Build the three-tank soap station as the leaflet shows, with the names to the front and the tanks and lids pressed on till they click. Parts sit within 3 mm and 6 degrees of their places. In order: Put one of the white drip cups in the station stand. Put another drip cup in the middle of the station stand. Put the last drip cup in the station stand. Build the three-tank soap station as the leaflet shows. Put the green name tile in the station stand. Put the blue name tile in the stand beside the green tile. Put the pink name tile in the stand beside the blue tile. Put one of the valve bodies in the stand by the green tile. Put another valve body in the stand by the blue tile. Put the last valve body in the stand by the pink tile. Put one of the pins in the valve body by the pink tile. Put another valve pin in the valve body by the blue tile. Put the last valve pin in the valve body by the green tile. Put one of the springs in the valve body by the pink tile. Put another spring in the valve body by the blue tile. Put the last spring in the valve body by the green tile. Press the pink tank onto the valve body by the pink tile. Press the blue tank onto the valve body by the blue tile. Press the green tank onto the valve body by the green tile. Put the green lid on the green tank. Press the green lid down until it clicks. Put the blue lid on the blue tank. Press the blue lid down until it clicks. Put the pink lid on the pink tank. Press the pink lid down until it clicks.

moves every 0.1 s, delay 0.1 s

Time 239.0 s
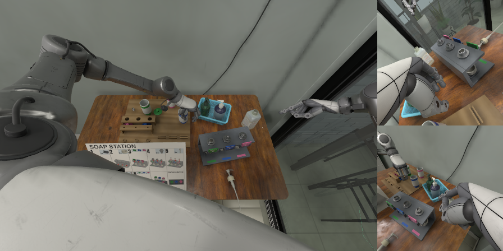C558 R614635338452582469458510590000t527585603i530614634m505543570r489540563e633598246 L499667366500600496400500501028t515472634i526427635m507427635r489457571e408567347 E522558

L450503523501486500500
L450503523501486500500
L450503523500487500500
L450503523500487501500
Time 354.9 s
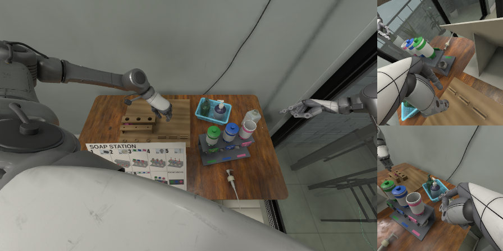C558 R614636339452582469458510590000t527585603i530614634m505543570r489540563e633598247 L467658359498600507408496539013t515470634i517428635m507453581r489457571e385561333 E522558

L466515507502493500500
L466515507501494500500
L466515506501494500500
L466515506502493500500
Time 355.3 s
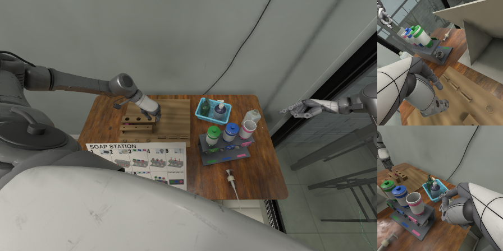C558 R614636339452582469458510590000t527585603i530614634m505543570r489540563e634598247 L452665363497600508405495530013t515470634i517428635m507453581r489457571e379563326 E522558

L465515507502493500500
L465515507501493501500
L466515506501494501500
L467515506502494500500
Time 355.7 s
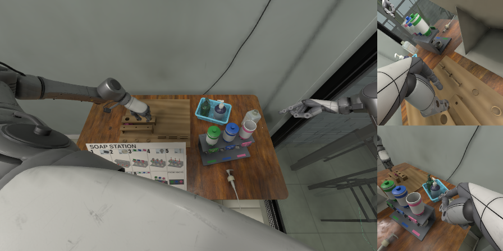C558 R614636339452582469458510590000t527585603i530614634m505543570r489540563e634598247 L438672367496600509402494520013t515470634i517428635m507453581r489457571e374565320 E522558

L466515506502494500500
L466515506502493501500
L466515507502493501500
L466515506502494500500
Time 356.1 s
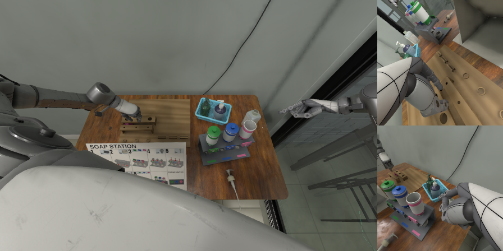C558 R614636339452582469458510590000t527585603i530614634m505543570r489540563e634598247 L423679370495599510401494510013t515470634i517428635m507453581r489457571e371569315 E522558

L466514507501494500500
L467514506501493501500
L471513505502494501500
L477510504502496501500
